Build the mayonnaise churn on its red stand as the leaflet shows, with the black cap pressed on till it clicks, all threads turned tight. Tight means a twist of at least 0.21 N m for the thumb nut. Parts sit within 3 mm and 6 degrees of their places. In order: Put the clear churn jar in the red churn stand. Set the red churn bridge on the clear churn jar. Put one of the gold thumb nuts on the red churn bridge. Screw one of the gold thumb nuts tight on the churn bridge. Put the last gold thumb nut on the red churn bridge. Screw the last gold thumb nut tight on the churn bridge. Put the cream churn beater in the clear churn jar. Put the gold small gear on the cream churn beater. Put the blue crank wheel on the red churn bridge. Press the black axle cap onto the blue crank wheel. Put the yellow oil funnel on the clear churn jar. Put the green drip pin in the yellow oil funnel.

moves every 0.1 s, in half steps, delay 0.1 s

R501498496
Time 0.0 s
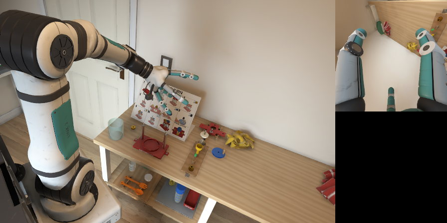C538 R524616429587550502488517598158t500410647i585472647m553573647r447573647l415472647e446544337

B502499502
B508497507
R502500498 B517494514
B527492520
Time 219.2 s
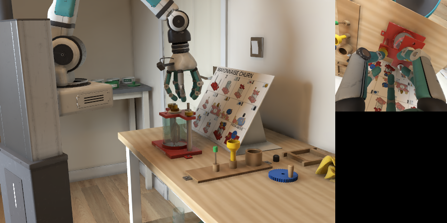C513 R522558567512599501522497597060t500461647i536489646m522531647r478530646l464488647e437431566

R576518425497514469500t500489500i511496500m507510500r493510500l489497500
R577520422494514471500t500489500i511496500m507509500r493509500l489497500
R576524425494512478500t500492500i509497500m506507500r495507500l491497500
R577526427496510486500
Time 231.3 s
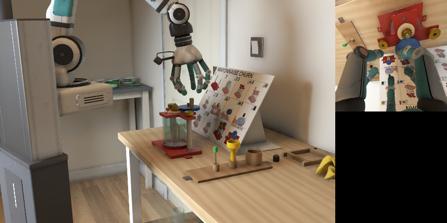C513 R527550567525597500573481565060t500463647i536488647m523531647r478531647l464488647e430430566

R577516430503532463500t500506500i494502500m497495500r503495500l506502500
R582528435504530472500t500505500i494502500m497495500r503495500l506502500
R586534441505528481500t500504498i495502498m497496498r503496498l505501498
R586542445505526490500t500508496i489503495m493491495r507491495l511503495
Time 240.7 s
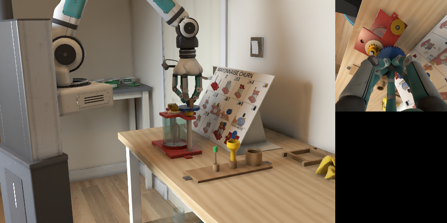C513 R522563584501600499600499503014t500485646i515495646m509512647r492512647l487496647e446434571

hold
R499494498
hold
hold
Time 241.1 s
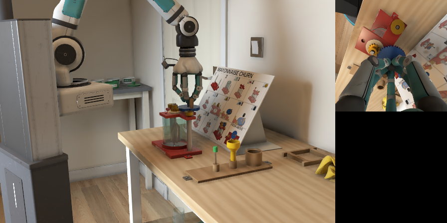C513 R522562584501600499600499503014t500485646i515495646m509512647r492512647l487496647e445433571

hold
R499500498
R499502498
R497504499
R497504499
R499506498r513484488l517508489
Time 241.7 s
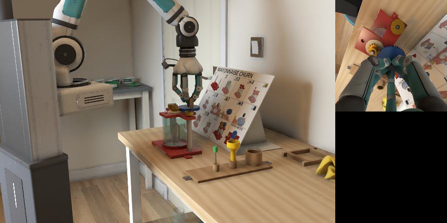C513 R522563584501600499600499503014t500485646i515495646m509512647r492512647l487496647e446433571

R499506498
R499508498
R499508498
R499508498
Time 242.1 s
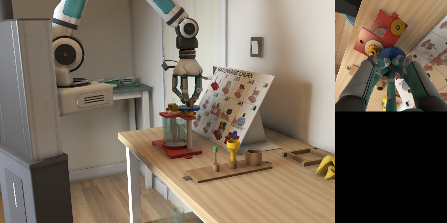C513 R522565584501600499600499503014t500485646i515495646m509512647r492512647l487496647e447434571

R499508498
R499506498
hold
hold
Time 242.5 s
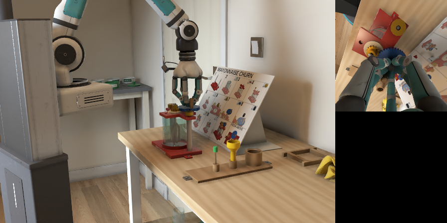C513 R522566584501600500600499503014t500485646i515495646m509512647r492512647l487496647e448434571

R499506498
R499510498
R499514498
R499516498
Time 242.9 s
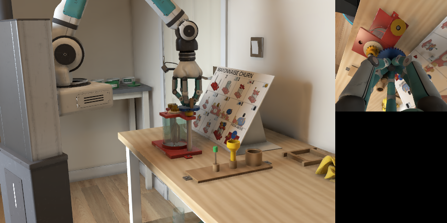C513 R522566584501600500600499503013t500485646i515495646m509512646r492512647l487496646e448434571

R499520498i484506490r511484488l518505489
R499524498
R499526498
R499528498
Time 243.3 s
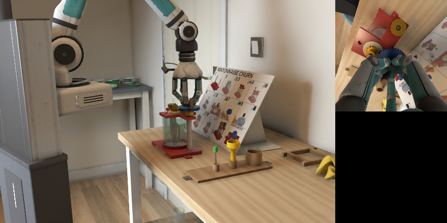C513 R522567584502600500600498503013t500485646i515495645m509512646r492511646l487495646e449434571

hold
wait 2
R499518498
R499510498
R499506498
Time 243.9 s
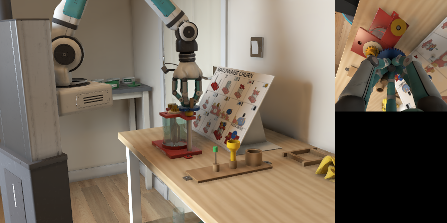C513 R522567584501600500600499503013t500485646i515495645m509512646r492511646l487496646e448434571

R499502498t500510495i487504493m491488492r508488492l514505492
R499500498t500504499i495502498m497496498r503496498l505502498
Rt500500499i500500499m500500499r500500499l500500499
Rt500500499i500500499m500501500r500501500l500500499
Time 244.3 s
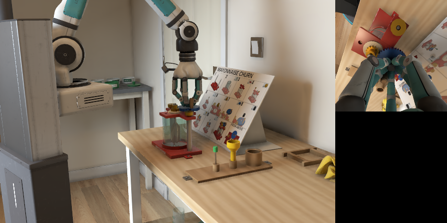C513 R522566584501600499600499503015t500484647i516495646m510512647r492512647l486495647e448434571

Rt500499499i500500499l500500499
R499500498i501500500m500501500r500501500l499500500
Rt500497500i502499500m501502500r498502500l497499500
Rt500493500i507498500m504506499r495507499l492497500
Rt500493500i508498501m504506500r494507500l492498500
Rt500496500i506498501r496505500
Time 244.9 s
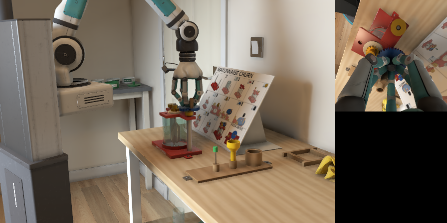C513 R522567584501600499600499503022t500480646i519493645m512515646r490515646l483494646e448434571

Ri502500501
Ri499500500m500501500
hold
R499496498t500498500i501500500m501502500r498502500l498499500
R499480498t500494500i505499500m503505500r496505500l495498500
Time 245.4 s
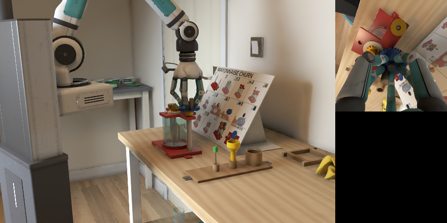C513 R522566584501600499600499503034t500475646i524492646m515520647r486520646l476492646e448434571

R501462495502500499500t500491500i508497500m505507500r495507500l492497500
R508452479502502492500t500491500i509497500m506508500r495508500l491497500
R518454456502506485500
R528468434501508471500
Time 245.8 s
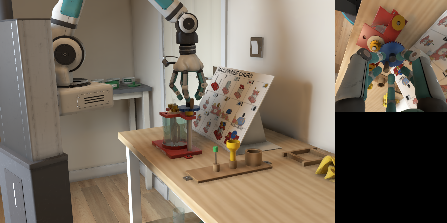C513 R524558580507600501600493501053t500465646i533489646m520528647r480528646l468489646e441432569

R534486418501510460500m501501500
R539500410499508456500
R541510407494508459500
R544518407492506472500
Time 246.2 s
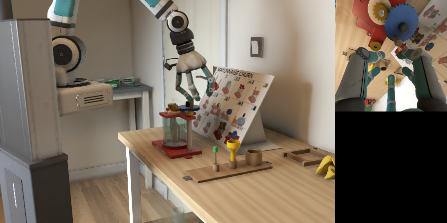C513 R533557561535594498593465495056t500464646i534489646m521529647r479529646l466489647e435431566

R545524409491504489500
R549530407493502507500
R547534408495500519500
R546540413501500532500
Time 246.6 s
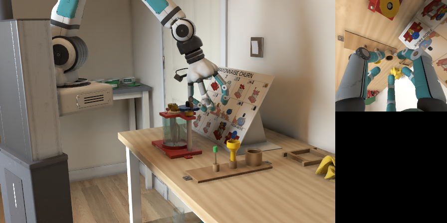C513 R543563542533594494594467495056t500464646i534489646m521529647r479529646l466489647e449435560

R543544420504500542500
R539552429506500541500
R533556440508500535500
R520552460505500523500
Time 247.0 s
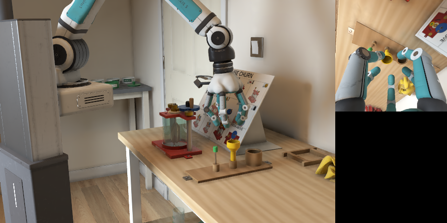C513 R551574526505600499600495494056t500464646i534489646m521529647r479529646l466489647e471448550

R506540480502498511500
R500520496
hold
hold
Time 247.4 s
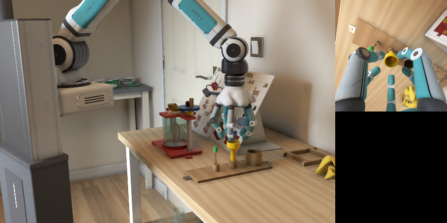C513 R552580524499600500600501495056t500464646i534489646m521529647r479529646l466489647e477452548

hold
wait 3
R497496502
hold
R497498502
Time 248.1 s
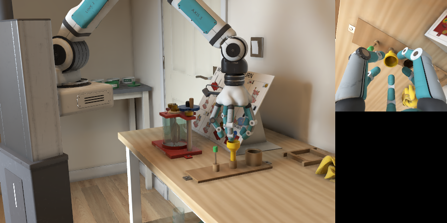C513 R552579524500600500600500495056t500464646i534489646m521529647r479529646l466489647e476452548

hold
hold
R497514499
R497528499t500501500i499500500m499499500r500499500l501501500
R497534499t500505500i496501500m497496500r502496500l505502500
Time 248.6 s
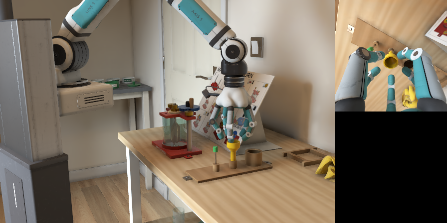C513 R552582524500600500600500495056t500464646i534489646m521529647r479529646l466489647e477453548

R498528501t500508500i492503500m495493500r504494500l508503500
R498516501t500510500i490503500m494491500r506492500l510503500
Rt500510500i489504500m494491500r507491500l510503500
Rt500503499i496501499m497496498r502497499l505501498
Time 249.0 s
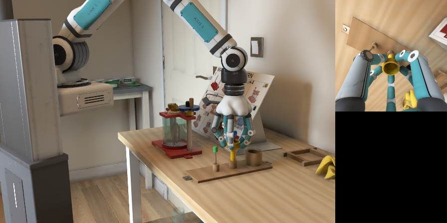C513 R552587524500600500600500495037t500474647i525492647m516521647r484522647l475492647e480456547

Rt500506497i492502496m494493495r505493496l509503495
Rt500510494i487504492m491488492r508488492l514505492
hold
hold
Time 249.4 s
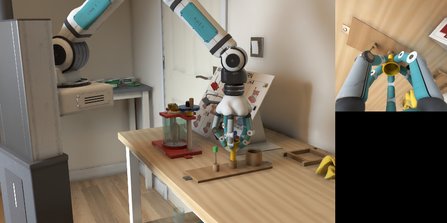C513 R552587524500600500600500495035t500475646i524492646m515520646r485521646l476492646e480456547

Rt500509496
Rr508490494
hold
R497494499
R497478499
R497458502
